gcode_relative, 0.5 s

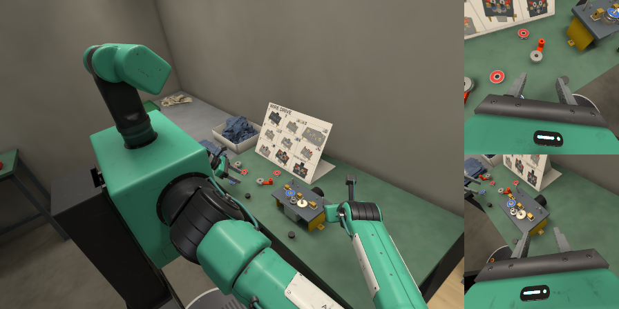R 493 -223 197, 41 62 -66, 83 -55 0, 50. L 424 270 82, 58 -43 -69, -59 -81 0, 63. Base. Camera -4 -575 851, 37 74 -56, 82 -54 -18

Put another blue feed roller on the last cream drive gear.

T2 G91 G1 X-13.5 Y48.0 Z-19.7 A0.1 B0.2 C7.9 S62.8
